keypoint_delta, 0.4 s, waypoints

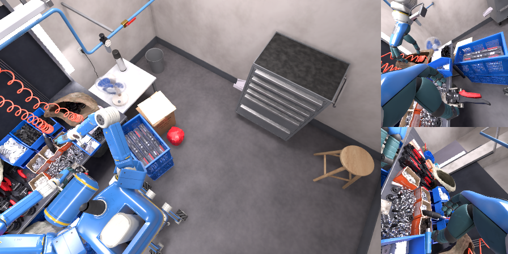R -857 1287 485, -37 90 23, -90 -29 -32, 56, tips 15 11 124, 22 82 125, 4 83 125. L -807 1363 253, 0 100 0, -5 0 -100, 69, tips 15 -5 124, 21 -89 125, 4 -89 125. Base. Camera 1559, -1 91 42, 100 1 0

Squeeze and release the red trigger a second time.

R500501501505501501496498498t500500500i500500500m500500500 L500502501500500495501500504t500500500i500500500m500500500 B500500500
